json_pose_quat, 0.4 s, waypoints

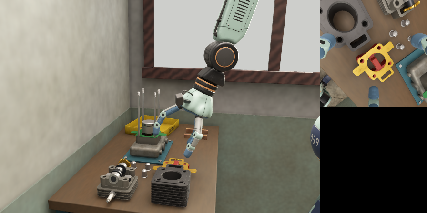R 488 48 126, 41 5 -91, 34 -94 10, 113, tips 0 -65 146, 56 32 147, -56 32 147. Base. Camera 520 792 411, 2 -97 -25, -100 -3 1
{"arm": {"position": [0.488, 0.048, 0.126], "rotation": [0.013, 0.962, 0.177, 0.209], "gripper": 0.113, "thumb": [0.000, -0.065, 0.146], "index": [0.056, 0.032, 0.147], "middle": [-0.056, 0.032, 0.147]}, "base": [0.000, 0.000, 0.000]}

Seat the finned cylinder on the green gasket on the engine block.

{"arm": {"position": [0.507, 0.112, 0.107], "rotation": [0.001, 0.993, 0.112, 0.041]}}
